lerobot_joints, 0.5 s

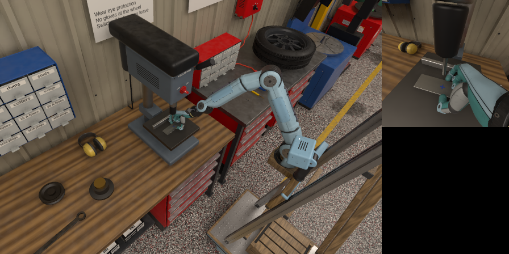R joints -3 32 27 109 40 -6 -10, 805 272 165, 0 51 -86, 100 0 0, 25, tips 16 19 107, 18 73 109, 6 45 63, -11 43 56, -22 41 51. Torso joints 684. Camera 98 1005 1312, 41 -52 -75, -72 -69 9
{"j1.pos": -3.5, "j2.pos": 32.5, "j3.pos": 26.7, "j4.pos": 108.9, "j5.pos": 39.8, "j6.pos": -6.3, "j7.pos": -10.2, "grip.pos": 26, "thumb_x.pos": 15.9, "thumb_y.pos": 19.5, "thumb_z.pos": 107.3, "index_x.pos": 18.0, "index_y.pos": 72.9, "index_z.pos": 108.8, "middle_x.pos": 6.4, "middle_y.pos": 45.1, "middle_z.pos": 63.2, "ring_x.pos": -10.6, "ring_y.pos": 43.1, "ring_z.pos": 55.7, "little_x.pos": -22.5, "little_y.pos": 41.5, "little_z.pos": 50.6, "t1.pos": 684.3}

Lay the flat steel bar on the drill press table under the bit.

{"j1.pos": -7.8, "j2.pos": 31.5, "j3.pos": 21.6, "j4.pos": 108.4, "j5.pos": 41.7, "j6.pos": -4.7, "j7.pos": -11.0, "grip.pos": 34, "thumb_x.pos": 13.1, "thumb_y.pos": 13.4, "thumb_z.pos": 108.3, "index_x.pos": 17.3, "index_y.pos": 80.3, "index_z.pos": 108.9, "middle_x.pos": 6.3, "middle_y.pos": 45.0, "middle_z.pos": 63.8, "ring_x.pos": -10.6, "ring_y.pos": 42.1, "ring_z.pos": 56.6, "little_x.pos": -21.9, "little_y.pos": 41.5, "little_z.pos": 51.0, "t1.pos": 684.2}
